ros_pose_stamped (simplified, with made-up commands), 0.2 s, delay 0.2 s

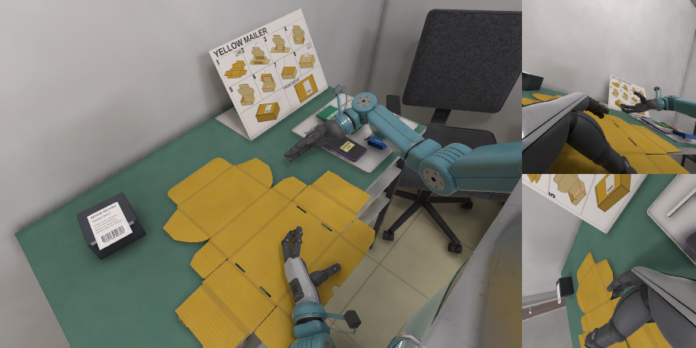R 580 -222 897, -3 99 12, 58 12 -80, 80, tips 15 0 125, 21 94 125, 5 94 125. L 373 -46 830, 22 -92 -33, -92 -9 -37, 96, tips 16 12 123, 21 -106 124, 4 -106 125. Base. Camera 181 267 1471, 52 -45 -73, -70 -71 -6
right_pose: {position: {x: 0.5797, y: -0.2221, z: 0.8968}, orientation: {x: -0.628, y: -0.215, z: -0.218, w: 0.716}}
right_gripper: {position: 0.0796}
right_thumb: {thumb_x: 0.0151, thumb_y: -0.0005, thumb_z: 0.1247}
right_index: {index_x: 0.0211, index_y: 0.0937, index_z: 0.1254}
right_middle: {middle_x: 0.0046, middle_y: 0.0945, middle_z: 0.1254}
left_pose: {position: {x: 0.3732, y: -0.0462, z: 0.8295}, orientation: {x: 0.525, y: -0.625, z: 0.517, w: 0.259}}
left_gripper: {position: 0.0960}
left_thumb: {thumb_x: 0.0163, thumb_y: 0.0125, thumb_z: 0.1230}
left_index: {index_x: 0.0212, index_y: -0.1057, index_z: 0.1242}
left_middle: {middle_x: 0.0040, middle_y: -0.1064, middle_z: 0.1253}
base: {forward: 0.0000, left: 0.0000, turn_left: 0.000}

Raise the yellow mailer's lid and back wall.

right_pose: {position: {x: 0.5918, y: -0.1977, z: 0.8982}, orientation: {x: -0.612, y: -0.148, z: -0.231, w: 0.741}}
right_gripper: {position: 0.0799}
right_thumb: {thumb_x: 0.0152, thumb_y: -0.0008, thumb_z: 0.1246}
right_index: {index_x: 0.0211, index_y: 0.0939, index_z: 0.1254}
right_middle: {middle_x: 0.0046, middle_y: 0.0947, middle_z: 0.1254}
left_pose: {position: {x: 0.3712, y: -0.0463, z: 0.8120}, orientation: {x: 0.472, y: -0.653, z: 0.563, w: 0.186}}
left_thumb: {thumb_x: 0.0140, thumb_y: 0.0125, thumb_z: 0.1230}
left_index: {index_x: 0.0212, index_y: -0.1056, index_z: 0.1243}
left_middle: {middle_x: 0.0040, middle_y: -0.1067, middle_z: 0.1251}
base: {forward: 0.0001, left: 0.0002, turn_left: 0.000}
